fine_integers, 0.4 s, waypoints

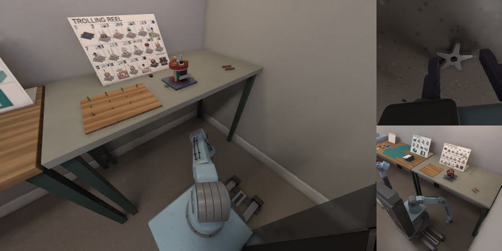R 383 -383 22, 0 0 -100, -91 42 0, 50. Base. Camera 5 135 1112, 57 -44 -70, -61 -79 0
38324,-38258,2241,16834,-26481,-6,4951,0,0,0

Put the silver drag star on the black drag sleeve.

38288,-38181,1036,16833,-26483,-5,4951,0,4,0
